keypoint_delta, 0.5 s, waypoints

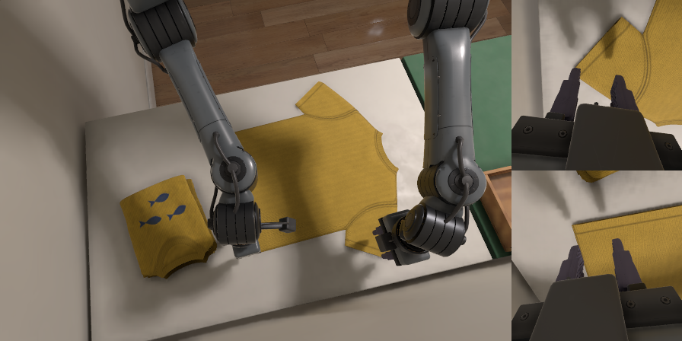R -45 697 85, 0 100 1, -26 0 97, 40. L 265 702 72, 0 100 0, -25 0 97, 42. Base. Camera 764, -3 94 33, 100 3 0

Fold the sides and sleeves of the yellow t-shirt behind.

R504551492499501500501501501 L502541502499499499499500500 B500500500
